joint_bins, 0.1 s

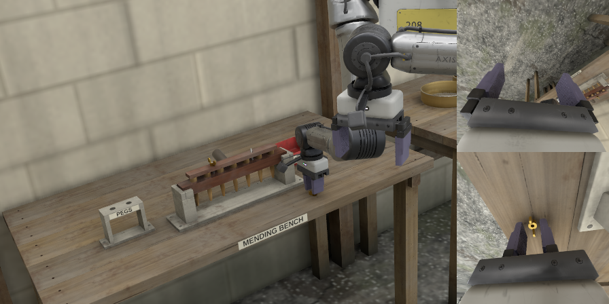R joints 22 -12 133 102 -8 -78 -104, -39 -414 29, 1 0 -100, -45 -89 -1, 27. L joints 80 15 -81 90 80 -96 73, 528 0 452, 0 0 -100, 0 -100 0, 94. Torso joints 595. Base. Camera 1373 335 862, -74 -55 -39, -55 82 -13

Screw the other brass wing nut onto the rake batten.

128 128 128 128 128 129 128 0 128 128 128 128 128 128 128 255 128 128 128 128
